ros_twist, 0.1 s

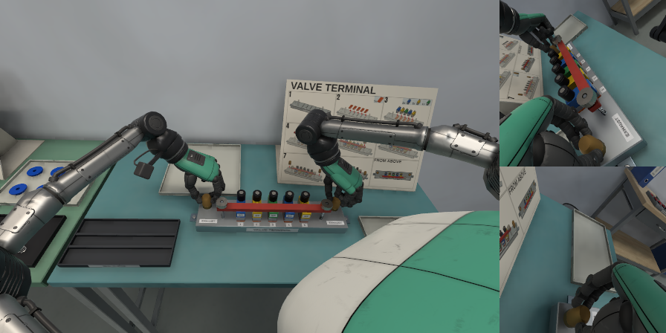R 517 -89 63, -1 0 -100, -40 -92 0, 15, tips 6 33 123, 24 59 124, 6 66 125, -10 41 60, -21 40 54. L 515 248 59, -1 -1 -100, 2 100 -1, 14, tips 25 -32 124, 23 -65 125, 5 -57 124, -10 -40 61, -21 -40 55. Base. Camera 121 160 535, 73 -3 -68, -1 -100 4

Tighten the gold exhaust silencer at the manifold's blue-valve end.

right_twist: {linear: {x: 0.004, y: -0.001, z: 0.000}, angular: {x: 0.00, y: 0.00, z: 0.00}}
right_gripper: {position: 0.000}
right_thumb: {thumb_x: 0.011, thumb_y: -0.015, thumb_z: 0.009}
right_index: {index_x: 0.003, index_y: 0.012, index_z: 0.011}
right_middle: {middle_x: 0.000, middle_y: 0.000, middle_z: 0.000}
right_ring: {ring_x: 0.001, ring_y: 0.009, ring_z: -0.015}
right_little: {little_x: 0.000, little_y: 0.000, little_z: 0.000}
left_twist: {linear: {x: -0.005, y: -0.005, z: -0.001}, angular: {x: 0.00, y: 0.00, z: 0.00}}
left_gripper: {position: 0.000}
left_thumb: {thumb_x: -0.009, thumb_y: 0.009, thumb_z: 0.010}
left_index: {index_x: 0.003, index_y: -0.014, index_z: 0.010}
left_middle: {middle_x: 0.000, middle_y: -0.012, middle_z: 0.019}
left_ring: {ring_x: -0.005, ring_y: -0.010, ring_z: -0.014}
left_little: {little_x: 0.000, little_y: 0.000, little_z: 0.000}
cmd_vel: {linear: {x: 0.000, y: 0.000}, angular: {z: 0.00}}
